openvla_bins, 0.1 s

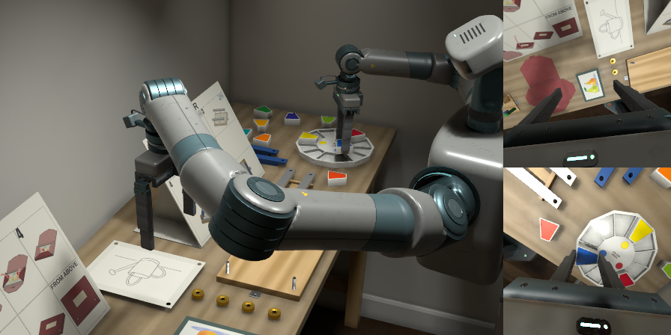R 269 -73 2223, -2 88 47, -14 -46 87, 53. L -156 109 1427, -1 88 47, 49 -41 77, 128. Base. Camera 1052, 2 -88 -47

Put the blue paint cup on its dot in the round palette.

128 128 128 128 128 128 97 128 128 128 128 128 128 255 128 128 128
